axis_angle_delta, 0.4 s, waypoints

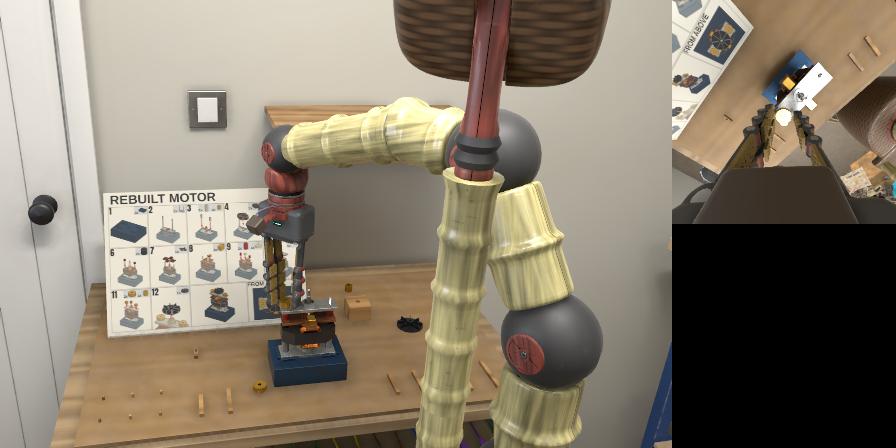R 532 143 181, 0 -1 -100, -84 -54 1, 31. Base. Camera -439 520 766, 83 -40 -39, -42 -91 5

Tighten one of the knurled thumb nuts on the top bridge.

position: 0.1 -0.1 -0.1; rotation: 0.00 0.01 1.00 44.1
base: 0.0 0.0 0.0
